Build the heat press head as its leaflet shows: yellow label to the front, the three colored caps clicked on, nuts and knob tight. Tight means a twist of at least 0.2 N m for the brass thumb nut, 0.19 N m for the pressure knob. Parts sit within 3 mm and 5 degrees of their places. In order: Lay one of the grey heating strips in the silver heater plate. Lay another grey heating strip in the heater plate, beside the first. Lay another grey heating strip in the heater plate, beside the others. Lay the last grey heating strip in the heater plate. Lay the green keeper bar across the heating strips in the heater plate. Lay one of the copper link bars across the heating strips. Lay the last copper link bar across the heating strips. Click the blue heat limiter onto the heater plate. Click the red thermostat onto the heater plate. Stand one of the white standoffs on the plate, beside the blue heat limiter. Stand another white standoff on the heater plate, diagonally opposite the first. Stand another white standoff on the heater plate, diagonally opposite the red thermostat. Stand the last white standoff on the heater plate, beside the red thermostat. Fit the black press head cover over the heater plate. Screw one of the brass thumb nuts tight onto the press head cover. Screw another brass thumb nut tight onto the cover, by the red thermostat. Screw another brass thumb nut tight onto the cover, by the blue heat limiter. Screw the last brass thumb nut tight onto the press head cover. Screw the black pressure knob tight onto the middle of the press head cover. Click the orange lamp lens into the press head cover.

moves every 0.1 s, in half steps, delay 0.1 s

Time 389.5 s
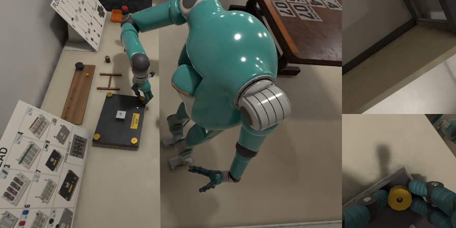C560 R485682371500600500588500453024t500479646i512520647m488521646e466634443 L561734287402484487520442421126t500575645i512426647m488426647e604672310

R500500500500394500500t500497500m500501500
R501500498498390499500i500502500e481458497
R500500500498390499500
R500500500500388500500m500501500
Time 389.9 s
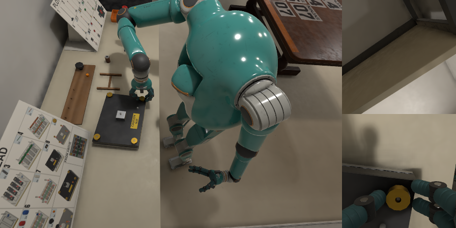C560 R485681371500600500595500531029t500476646i512522647m488522646e462625443 L561734286402484487520442421126t500575645i512426647m488426647e604672310

R500500500501388498500m500501500
R500500500501388498500
R500500500500388500500
R500500500498388499500e488466494
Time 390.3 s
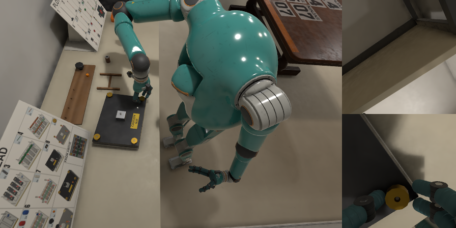C560 R486682371500600500540500592029t500476646i512523647m488523646e459619441 L561734286402484487520442421126t500575645i512426647m488426647e604672309

R500500500498388499500
R500500500500388500500
R500498500500388500500
R500500500501388498500
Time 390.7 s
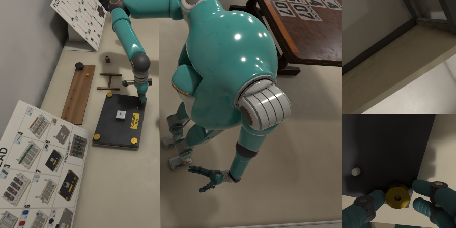C560 R486682371500600500459500591030t500476646i512523647m488523646e457612440 L561734286402484487520442421126t500575645i512426647m488426647e604672310

R502500501501388498500e491466491
R500500500500388500500
R500500500498388499500
R500500500499388497500
